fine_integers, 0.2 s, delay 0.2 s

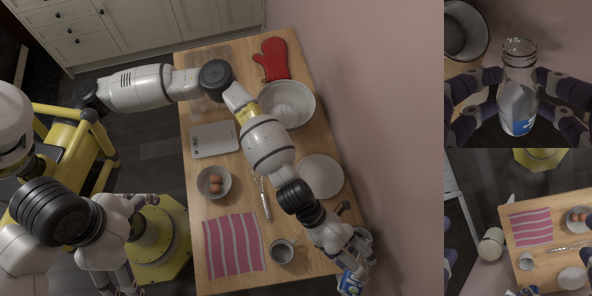R 468 -130 1255, 0 0 -100, -21 98 0, 202, tips 29 -117 235, 29 116 235, -29 116 235, -29 -116 235. L 1064 0 916, 68 -34 -65, 52 -40 75, 41, tips 30 34 233, 29 -33 233, -29 -43 234, -29 43 234. Camera 814 -168 2014, -23 40 -89, 96 25 -14
46813,-12994,125496,-3347,31208,37,20170,2948,-11664,23463,2948,11640,23470,-2948,11641,23470,-2948,-11642,23470,106353,48,91556,20862,11190,6305,4139,2957,3355,23311,2948,-3343,23278,-2948,-4288,23428,-2948,4267,23423

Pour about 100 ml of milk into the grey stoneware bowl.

46786,-13003,125513,-3357,31203,37,20170,2948,-11659,23465,2948,11634,23473,-2948,11634,23473,-2948,-11634,23473,106310,-63,89950,19336,11594,4697,2641,2956,1952,22860,3048,-921,22470,-2948,-583,22137,-2948,579,22119
